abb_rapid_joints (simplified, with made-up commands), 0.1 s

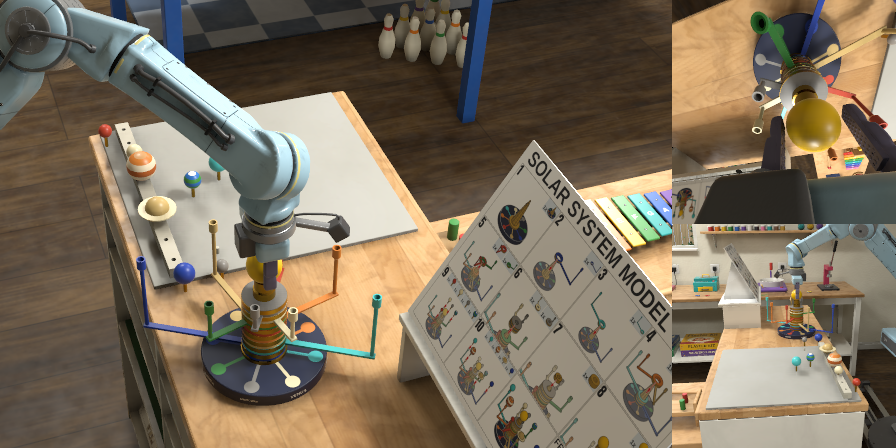R joints -9 42 -48 89 12 76 115, 577 -191 188, 0 0 -100, 5 100 0, 58. Torso joints 494. Base. Camera 239 -1226 1236, 29 70 -66, 94 -35 4
MoveAbsJ [-9.2,42.0,-48.4,88.7,12.2,76.3,114.7], v10, fine, tool0;
g_MoveTo 58.0;
Set_torso [494.1];
Set_base [0.0,0.0,0.0];

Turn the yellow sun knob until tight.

MoveAbsJ [-4.4,40.7,-39.4,85.5,6.5,75.0,92.3], v400, fine, tool0;
